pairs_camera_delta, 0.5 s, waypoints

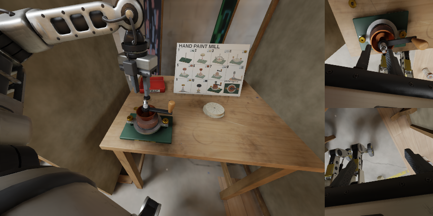R 441 214 146, 0 74 67, 91 28 -31, 110. L -74 -62 388, 0 74 67, 89 30 -33, 34. Base. Head 25 42. Camera 412, 0 -74 -67

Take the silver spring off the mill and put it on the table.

R: position x=+0 y=+0 z=+0 | L: position x=+10 y=+17 z=-5 rotation rx=-0.1 ry=+2.6 rz=+2.4 | base forward=+0 left=+0 turn_left=+0.0 | head pan=-0.1 tilt=+0.0
